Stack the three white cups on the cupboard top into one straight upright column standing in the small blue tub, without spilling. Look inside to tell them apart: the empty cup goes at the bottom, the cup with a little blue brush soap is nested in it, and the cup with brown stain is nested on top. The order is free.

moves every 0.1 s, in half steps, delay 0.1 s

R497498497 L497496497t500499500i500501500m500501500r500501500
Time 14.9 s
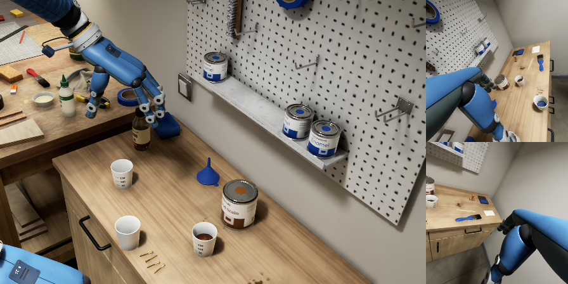C536 R442697369500600500599500487153t526483696i537667699m507668700r478668694e355557306 L446688528500600500401500513153t526517696i537333698m507332700r478331694e375558461

L496498498500496500500t500491502i500509501m500509500r500509500
L496504501499488499500t500489501i500512501m500512500r500512500
L493514507497478497500t500484501i500514501m500512500r500512500
R496496498 L490524512496470498500t500488500i500512500m500512500r500512500
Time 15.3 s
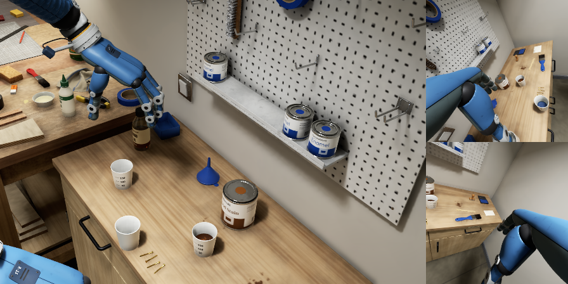C536 R442697368500600500599500487153t526483696i537667699m507668700r478668694e355557306 L446689528500600499400500509138t527507698i537344700m507342700r478342694e375558460

L488536519496466498500t500488500i500511500m500512500r500512500
L486546523494464497500t500488500i500511500m500512500r500512500
L485556528494460497500t500488500i500512500m500512500r500512500
L483564532494458497500t500499500i500501500m500501500r500506500
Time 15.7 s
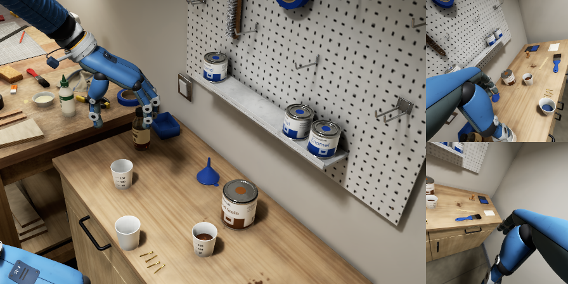C536 R442697369500600500599500487153t526483696i537667699m507668700r478668694e355557306 L445695531502600496401502489107t527491698i537359700m507357699r478357694e377559461

L480568534494454497500t500494500i500503500m500502500r500506500
L480568534496454496500t500498500i500503500m500504500
L480568534496454496500i500504500m500505500
L480568534496454496500t500499500i500502500m500505500
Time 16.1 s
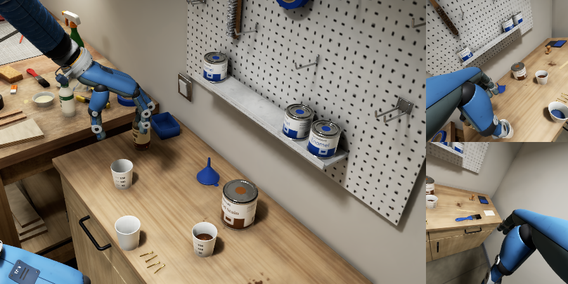C536 R442697369500600500599500487153t526483696i537667699m507668700r478668694e355557306 L443707537506600493407502462096t527486698i537365700m507362700r478364694e382564464

L480570534496454498500t500492500i500504500m500501500
L480570534496454498500t499500500i500500499e561566499
L482570530496456498500t500494500i500504500m500503500e561570496
L482572527496458498500t500503500i500498500m500501500e561574493
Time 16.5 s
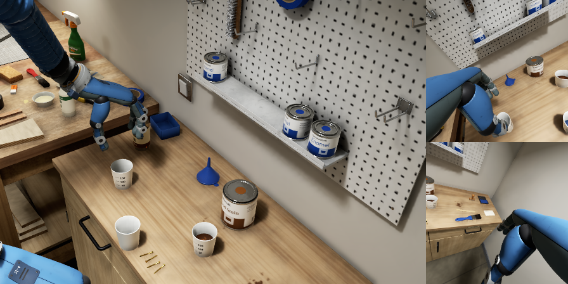C536 R442697369500600500599500487153t526483696i537667699m507668700r478668694e355557306 L440720543509599491421502439091t527482698i537367699m507365700r478364694e390572465

L483572523497460497500
L486570521497462497500i500498500
L490562512497468497500
L493552507499474499500t500501500
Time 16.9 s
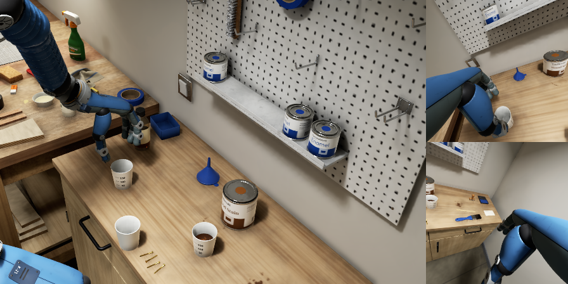C536 R442697369500600500599500487153t526483696i537667699m507668700r478668694e355557306 L438733548513599490438500422092t527484698i537366700m507366700r478364694e399583465

L494538503499482499500
L497524500
L497512500
hold
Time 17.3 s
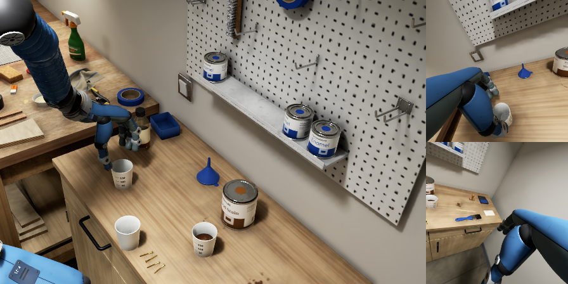C536 R442697369500600500599500487153t526483696i537667699m507668700r478668694e355557306 L438740549515598490446500416092t526484698i537366700m507366700r478364694e403590464

hold
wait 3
L497496497
L496492496
hold
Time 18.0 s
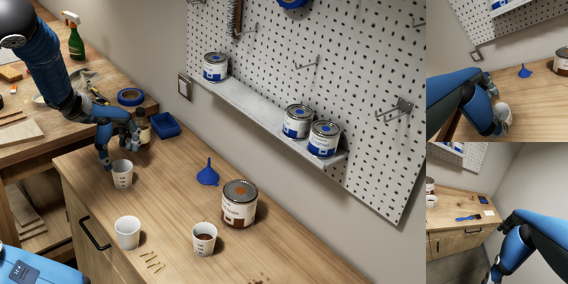C536 R442697369500600500599500487153t526483696i537667699m507668700r478668694e355557306 L438740549515598491446500416092t526484698i537366700m507366700r478364694e404591464

hold
hold
hold
L497506497
L497516497500498500500
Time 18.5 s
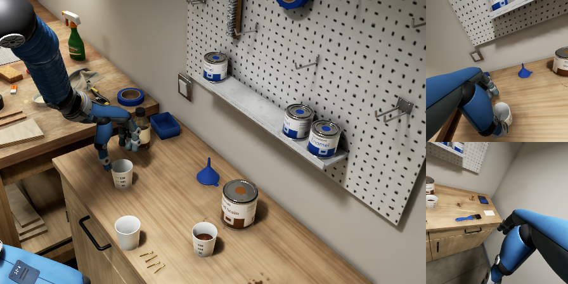C536 R442697369500600500599500487153t526483696i537667699m507668700r478668694e355557306 L438740548515598491446500416092t526484698i537366700m507366700r478364694e404590463

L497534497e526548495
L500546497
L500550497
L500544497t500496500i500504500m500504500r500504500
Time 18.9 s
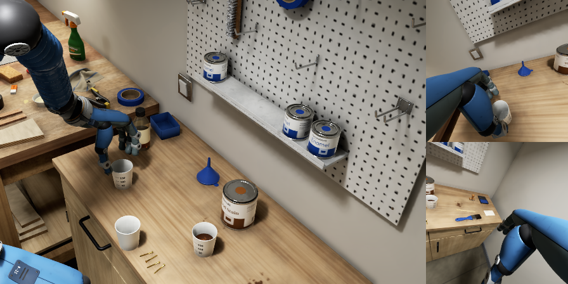C536 R442697369500600500599500487153t526483696i537667699m507668700r478668694e355557306 L438745548514598490447500415092t526484698i537366700m507366700r478364694e407596463

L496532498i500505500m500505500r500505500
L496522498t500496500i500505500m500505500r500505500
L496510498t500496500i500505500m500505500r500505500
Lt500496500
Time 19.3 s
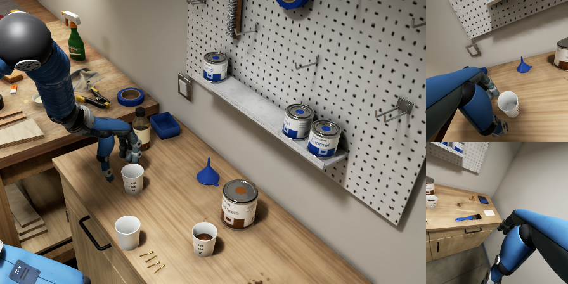C536 R442697369500600500599500487153t526483696i537667699m507668700r478668694e355557306 L438752548515598490447500415085t527481698i537370700m507370700r478369694e410603463

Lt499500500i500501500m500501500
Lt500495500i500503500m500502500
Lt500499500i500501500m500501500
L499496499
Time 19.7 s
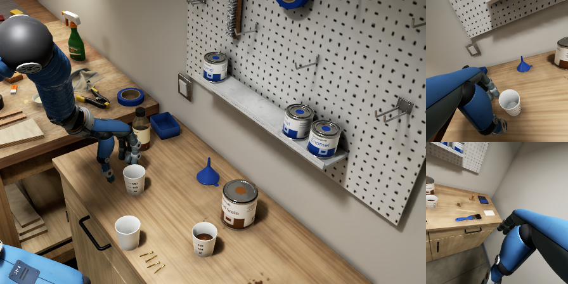C536 R442697369500600500599500487153t526483696i537667699m507668700r478668694e355557306 L438753548515598491447500415077t527477698i537374700m507374700r478372694e411604463

L507496493t500503500i500497500m500497500r500498500
L518496487t500507500i500493500m500493500r500494500
L531496480t500509500i500491500m500491500r500492500
L538496476i500493500m500493500r500493500
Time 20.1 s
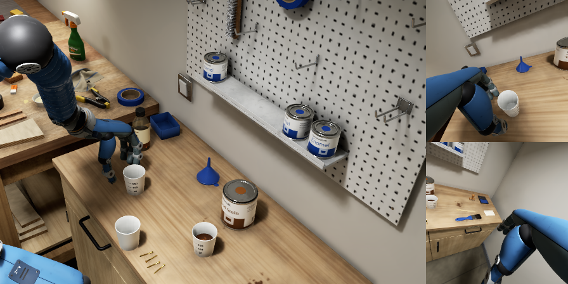C536 R442697369500600500599500487153t526483696i537667699m507668700r478668694e355557306 L440753547515598491447500415085t526481698i537370700m507370700r478368694e411604463

L539496475i500496500e505508473
L536496478t500494500i500505500m500505500r500505500e505510476
L528496480t500494500i500505500m500505500r500505500e505510479
L519496485501502499500i500505500m500505500r500505500e503508489
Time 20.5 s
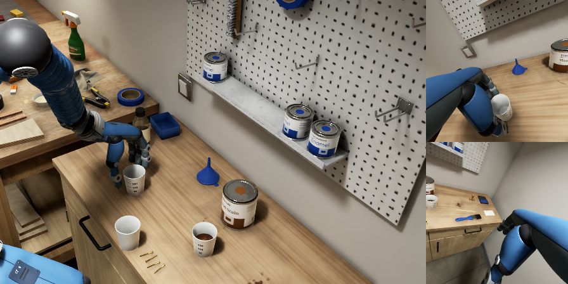C536 R442697369500600500599500487153t526483696i537667699m507668700r478668694e355557306 L447753543514599491447500415089t527483698i537368700m507368700r478367694e411604458

Lt500496500i500505500m500505500r500505500
Li500504500
Lt500495500m500502500
L499496499500500500500t500499500m500501500
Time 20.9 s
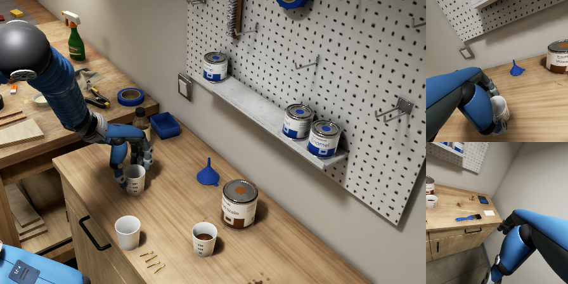C536 R442697369500600500599500487153t526483696i537667699m507668700r478668694e355557306 L449753542515599491446500416078t527478698i537373700m507373700r478372694e411604456

Lt500496500i500503500m500502500
Lt500501500i501500500m499500500
Lt500497500i500504500m500504500r500504500
L497496497t500496500i500505500m500505500r500511500
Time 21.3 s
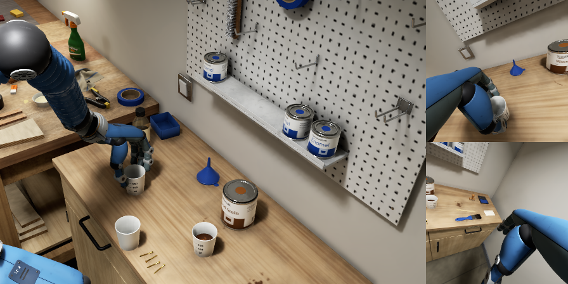C536 R442697369500600500599500487153t526483696i537667699m507668700r478668694e355557306 L449753542514599491446500416075t527475698i537375700m507374700r478373694e411604457

L497498497t500490500m500505500
Lt500496500i500505500m500505500r500505500
L497498497t500496500i500505500m500505500r500502500
Lt500500499i500501500m500501500r500502500
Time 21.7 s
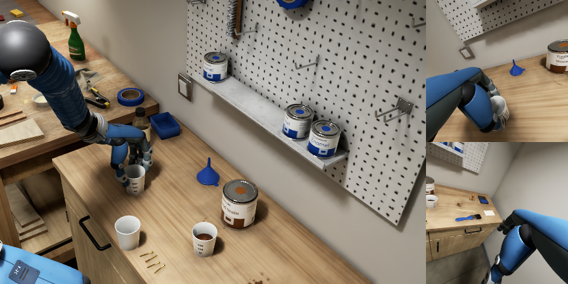C536 R442697369500600500599500487153t526483696i537667699m507668700r478668694e355557306 L449753542514599491446500416063t527470698i537380700m507381700r478383694e411604456

Lt500495499i500501500
Lt500492498i500503499
L497494497t500492499m500501499
L499484499t500492499i500506499m500503499r500502500
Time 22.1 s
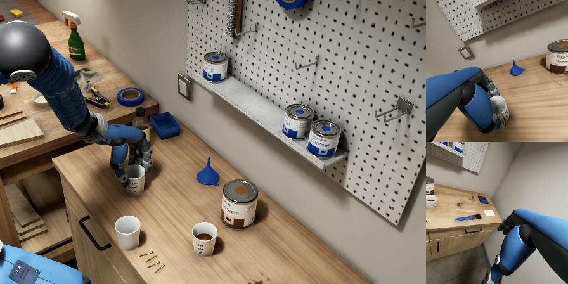C536 R442697369500600500599500487153t526483696i537667699m507668700r478668694e355557306 L449753542514599491446500416061t527468697i537381700m507380700r478385694e411604456

L499468501m500504499
L502442511500498500500
L507420523500494500500
L518404543500486500500
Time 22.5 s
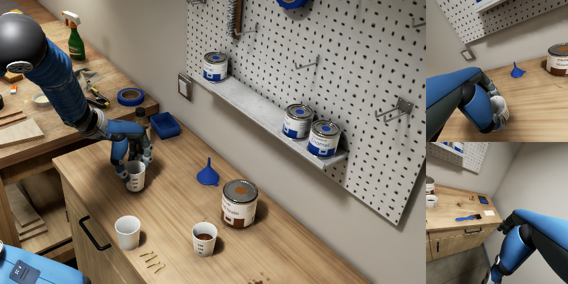C536 R442697369500600500599500487153t526483696i537667699m507668700r478668694e355557306 L449748543515599491447500415060t527468698i537381700m507382699r478386694e409600457

L525396563500480500500
L535396579500474500500
L537402588500470500500
L538408592501466499500
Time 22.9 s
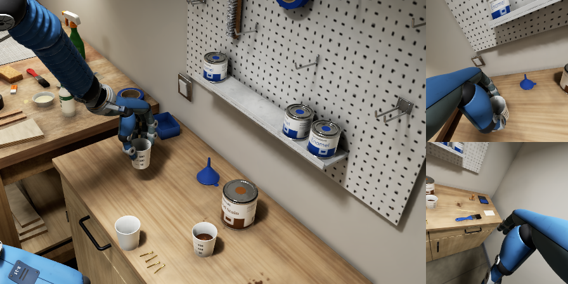C536 R442697369500600500599500487153t526483696i537667699m507668700r478668694e355557306 L454731554515599493458500409060t526468698i537381700m507382699r478387694e400584466

L540412597501464499500
L539416599501464499500
L538422604503462497500e478502580
L532432612503462497500e491520576
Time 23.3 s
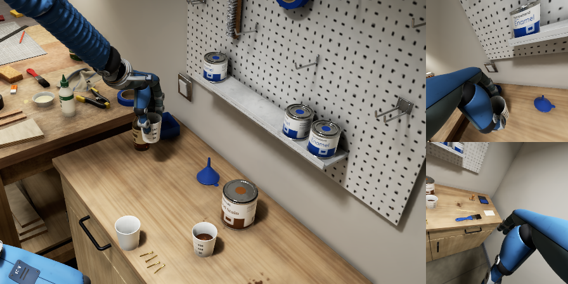C536 R442697369500600500599500487153t526483696i537667699m507668700r478668694e355557306 L461717571515599496479499402060t526468698i537381700m507382699r478387694e390575481

L529442617503462497500
L521458624503464497500
L517474628503466497500
L507496629504468496500
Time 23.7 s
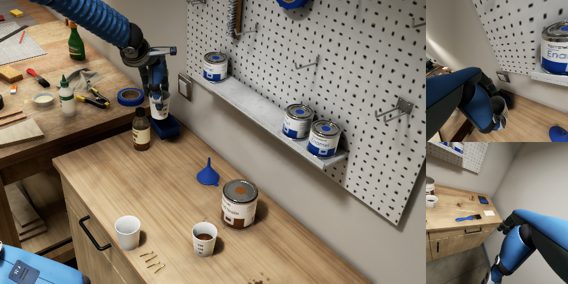C536 R442697369500600500599500487153t526483696i537667699m507668700r478668694e355557306 L467708592515599499502499400060t526468698i537382700m507382699r478387694e387578495

L501514629504472496500e528598581
L495538621504476496500
L492560613504482496500
L490586596
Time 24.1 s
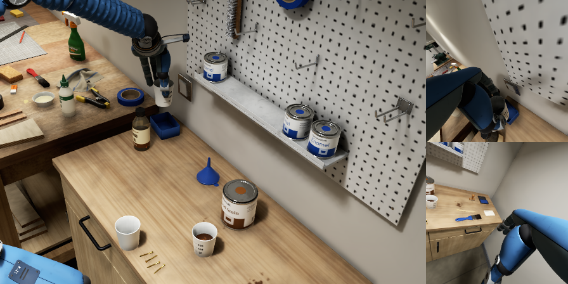C536 R442697369500600500599500487153t526483696i537667699m507668700r478668694e355557305 L468712614515599501519498402060t526468698i537382700m507382699r478387694e390591509

L492602575
L492608551t502493499
L494600529
L494578511
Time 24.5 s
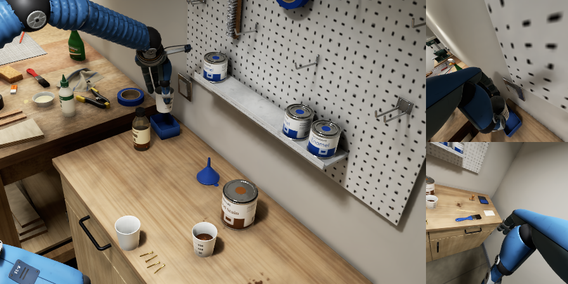C536 R442697369500600500599500487153t526483696i537667699m507668700r478668694e355557305 L467729627515599502522498402060t527468698i537381700m507382699r478387694e393609520

L497554500
L496528496
hold
L497500497
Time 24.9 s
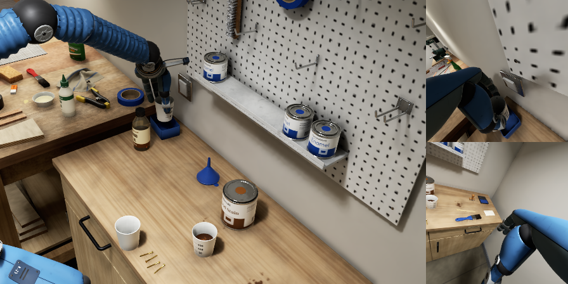C536 R442697369500600500599500487153t526483696i537667699m507668700r478668694e355557305 L467739628517599503522500402060t528468698i537381700m507382699r478387694e395617521

hold
Lt499493499
L497498497
L496506496
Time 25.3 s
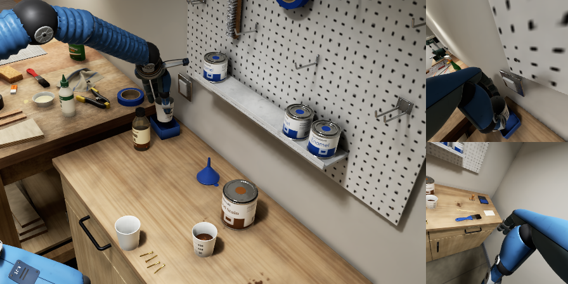C536 R442697369500600500599500487153t526483696i537667699m507668700r478668694e355557305 L467739628517598504522500402060t527468698i537381700m507382699r478387694e396617521

L496518496
L496538496
L497550497e508566515
L497552497e508568515
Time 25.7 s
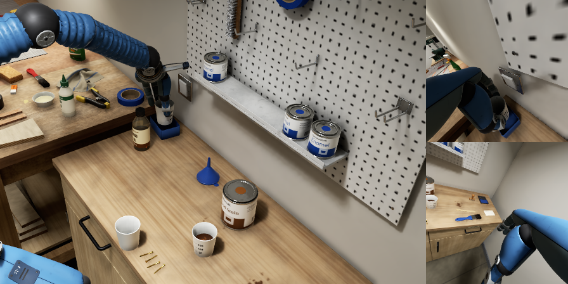C536 R442697368500600500599500487153t526483696i537667699m507668700r478668694e355557305 L467743628517599504522500402060t527468697i537381700m507382699r478387694e396620521

L497542497t500495500i500504500m500502500e504558513
L496526496t500498500i500501500m500501500
L495514494t500501500i500499500m500499500r500499500
L496504496t500502500i500498500m500498500r500497500
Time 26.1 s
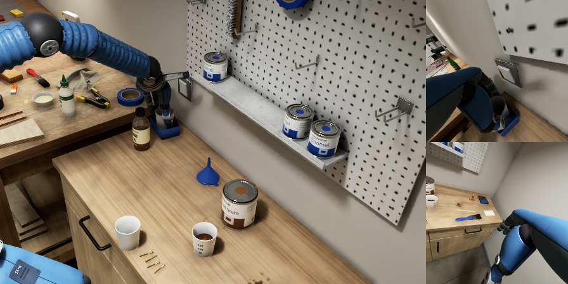C536 R442697369500600500599500487153t526483696i537667699m507668700r478668694e355557305 L467751628517599504522500402061t527468698i537381700m507382700r478387694e397626522

Lt500503500i500497500m500496500r500496500
Lt500504500i500496500m500495500r500495500
Lt500507500i500493500m500493500r500488500
L496496496i500495500
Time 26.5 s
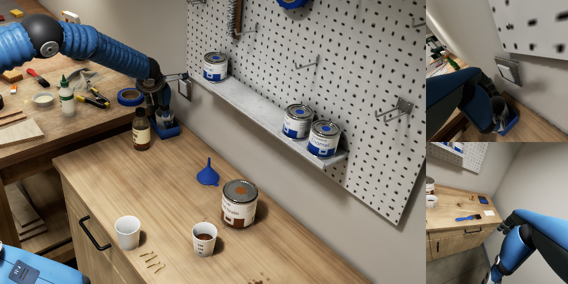C536 R442697369500600500599500487153t526483696i537667699m507668700r478668694e355557305 L467752628517598504522500402069t527472698i537377700m507377700r478381694e397627522

hold
Lt500502500
Le509530498
Le515534489
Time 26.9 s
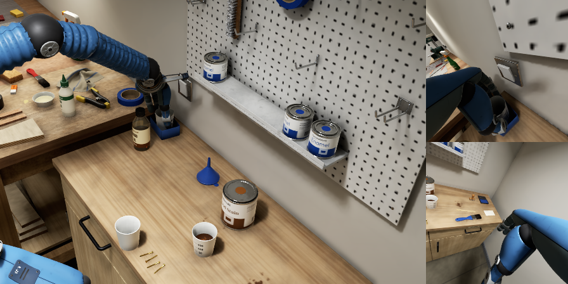C536 R442697369500600500599500487153t526483696i537667699m507668700r478668694e355557305 L467752628517598504522500402078t526477698i537373700m507373700r478372694e397627522

Le522540483
Le522542483
Le524544478
Le522544477
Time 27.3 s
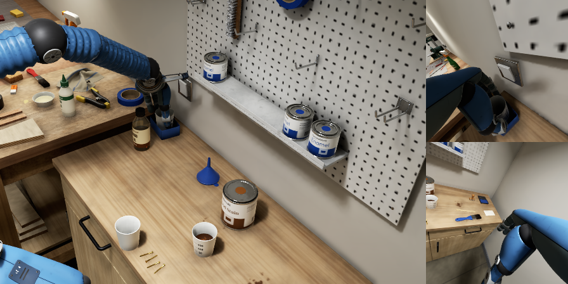C536 R442697369500600500599500487153t526483696i537667699m507668700r478668694e355557305 L467752628517598503522499402079t526477698i537373700m507373700r478372694e400629519

Le521546478
Le521548478
Le519550480
Le519552480
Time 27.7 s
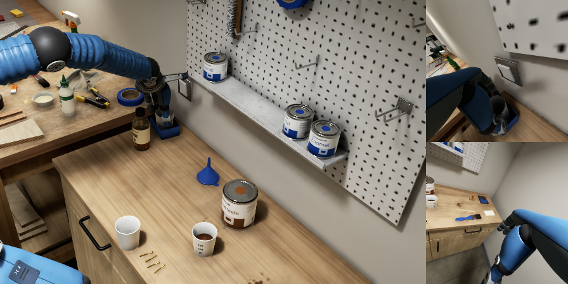C536 R442697369500600500599500487153t526483696i537667699m507668700r478668694e355557305 L467752628517598503522500402079t526478698i537373700m507373700r478372694e403632514

Le516550482
Le518556481
hold
Le515558484
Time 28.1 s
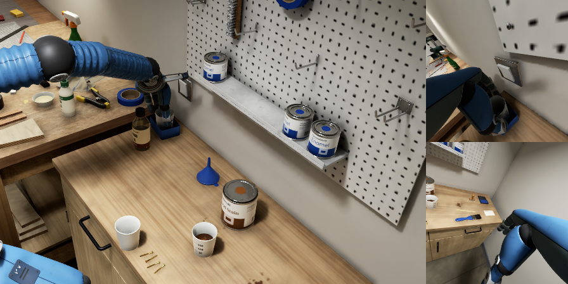C536 R442696369500600500599500487153t526483696i537667699m507668700r478668694e355557305 L467752628517598503522500402079t526478698i537373700m507373700r478372694e406636509

Le514558482
Le514562482
Le509564486
Le508564488
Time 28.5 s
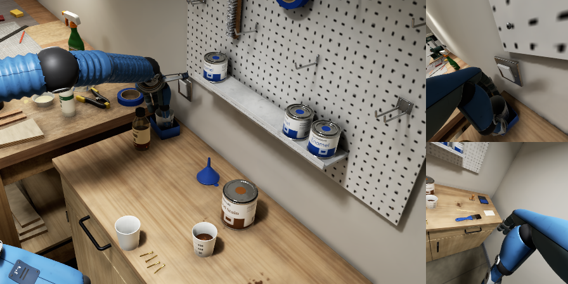C536 R442697369500600500599500487153t526483696i537667699m507668700r478668694e355557305 L467752628517599503522499402079t526478698i537373700m507373700r478372694e409641505

Re514508506 L496490498t500505500i500495500m500496500r500495500e506558489
L496478498t500507500i500493500m500493500r500493500e505540490
L497460497
L499426493
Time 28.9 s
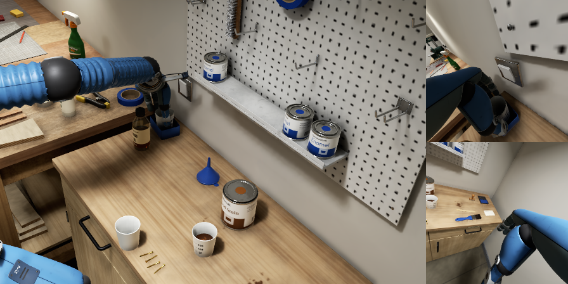C536 R442697369500600500599500487153t526483696i537667699m507668700r478668694e355557305 L467751628517598503522500402089t526482698i537368700m507368700r478367694e411645502

L492398488
L486380467
L479382441
L470394414
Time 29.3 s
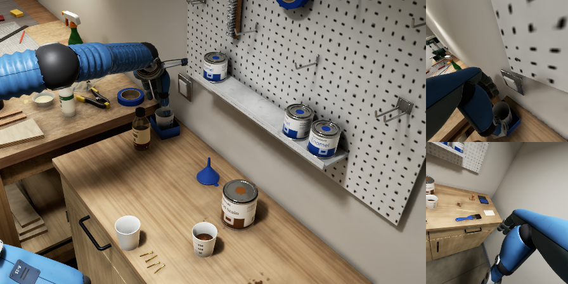C536 R442697369500600500599500487153t526483696i537667699m507668700r478668694e355557305 L466735625518598504521500402092t526484698i537366700m507366700r478365694e412634497

L465410394
L460424382
L459436375e504440388
L459448372
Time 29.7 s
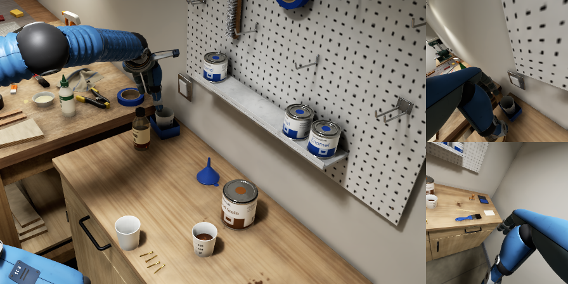C536 R442697368499600500599501487153t526483696i537667699m507668700r478668694e355557305 L460721608519598505521501402092t526484698i537366700m507366700r478365694e412615480

L462456369496502504500
L464466365496506504500
L468476364496510504500
L472486360496514504500
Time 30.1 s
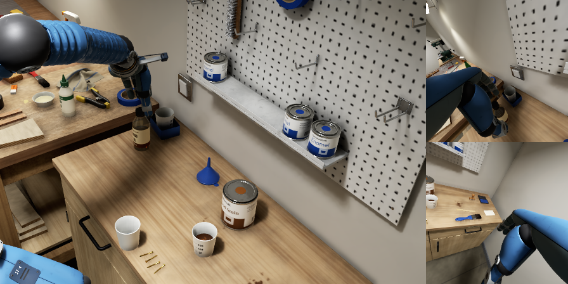C536 R442697369499600500599501487153t526483696i537667699m507668700r478668694e355557306 L454714586519598506520502402092t526484698i537366700m507366700r478365694e410602459

L478496357496514504500
L482504356496516504500
L485512356496518504500
L489518358496520504500
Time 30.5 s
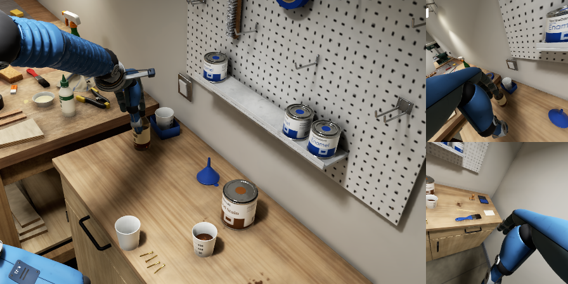C536 R442697368499600500599500487153t526483696i537667699m507668700r478668694e355557306 L450713562519598505511502401092t526484698i537366700m507366700r478365694e403591442

L494524360494520503500
L496530360494520503500
L501536361494522503500
L501540361494522503500
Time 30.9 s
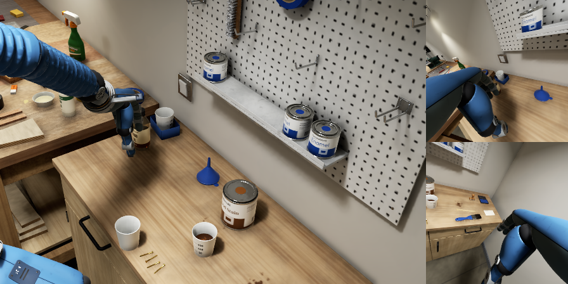C536 R442697369500600500599500487153t526483696i537667699m507668700r478668694e355557306 L450717539518598502500502400092t526484698i537366700m507366700r478365694e396585429

L505542363496522501500
L505544363496522501500
L505546363496520501500
L503548364496520501500
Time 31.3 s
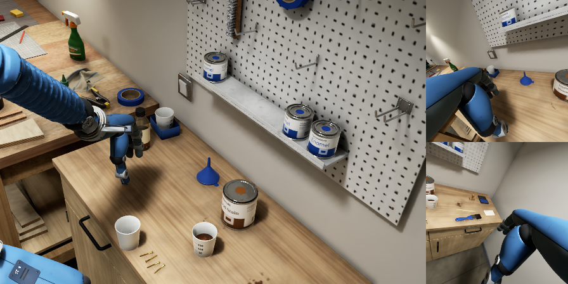C536 R442697368500600500599500487153t526483696i537667699m507668700r478668694e355557306 L450725516518598500487502401092t526484698i537366700m507366700r478365694e391584419

L503548370496518501500
L502542395496516501500
L502534419496512501500
L501528439496510501500
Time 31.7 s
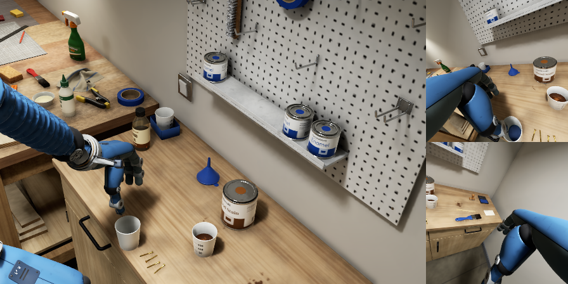C536 R442697368500600500599500487153t526483696i537667699m507668700r478668694e355557306 L451733496518598498478502403092t526484698i537366700m507366700r478365694e387586408

L501526448496508501500e507506502
L499526455496508501500e514492530
L500526462497508500500
L497524473497508500500
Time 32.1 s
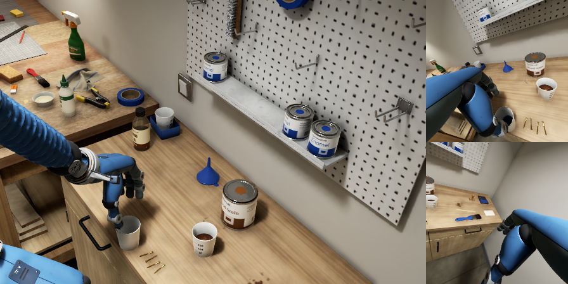C536 R442697368500600500599500487153t526483696i537667699m507668700r478668694e355557306 L452738487517598496473501404092t526484698i537366700m507366700r478365694e386587407

L496512487
hold
hold
hold
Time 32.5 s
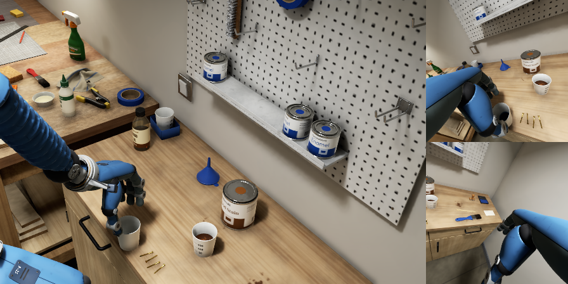C536 R442697369500600500599500487153t526483696i537667699m507668700r478668694e355557306 L452740485517598496470501405092t526484698i537366700m507366700r478365694e389583415

hold
hold
L496498501
hold
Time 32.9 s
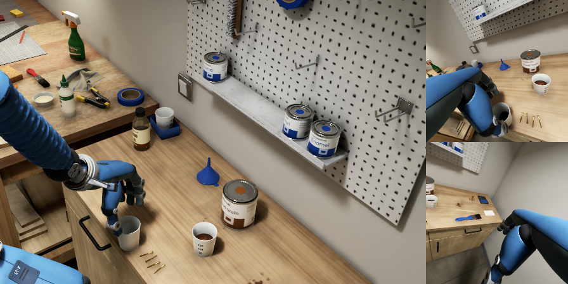C536 R442697368500600500599500487153t526483696i537667699m507668700r478668694e355557306 L452740484517598495470500405092t526484698i537366700m507366700r478365694e389582416

hold
L494498500
hold
hold
L496514498e517520504
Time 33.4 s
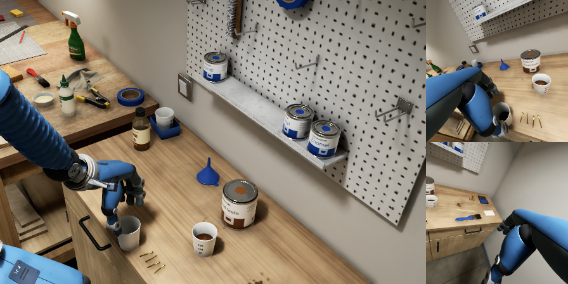C536 R442697369500600500599500487153t526483696i537667699m507668700r478668694e355557306 L452740485517598495470500405092t526484698i537366700m507366700r478365694e389582417

L497530497e530520530
L497552497e547524566
L499558499500500500500t500494500i500504500m500504500r500504500e550530573
L496554498t500493500i500505500m500505500r500505500e544534557
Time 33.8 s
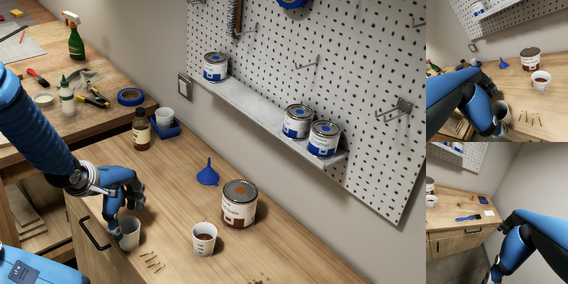C536 R442697368500600500599500487153t526483696i537667699m507668700r478668694e355557306 L452746484517598495470501405092t526484698i537366700m507366700r478365694e392583422

L496538498m500505500r500505500e532530535
L496516498t500501500i499500500m501500500r500504500e518522514
Lt500498500i500502500m500501500r500503500e510514502
L496496498i500503500m500503500
